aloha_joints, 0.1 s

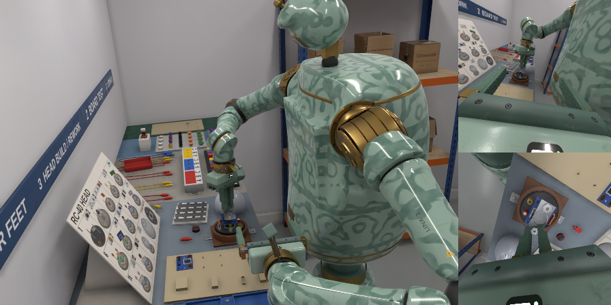R joints 56 53 -78 134 -156 111 93, 300 -194 93, -1 1 -100, 77 64 0, 14. L joints -21 60 -10 129 158 -60 93, 243 144 208, 2 -100 -1, -100 -2 0, 110. Torso joints 376. Base. Camera 380 923 718, -8 -92 -37, -99 11 -7
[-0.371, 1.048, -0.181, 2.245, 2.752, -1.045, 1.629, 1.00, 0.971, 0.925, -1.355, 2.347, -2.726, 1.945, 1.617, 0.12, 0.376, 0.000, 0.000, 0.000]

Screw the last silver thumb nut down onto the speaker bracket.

[-0.372, 1.049, -0.179, 2.246, 2.753, -1.045, 1.629, 1.00, 0.930, 0.916, -1.310, 2.349, -2.759, 1.977, 2.122, 0.09, 0.376, 0.000, 0.000, 0.000]
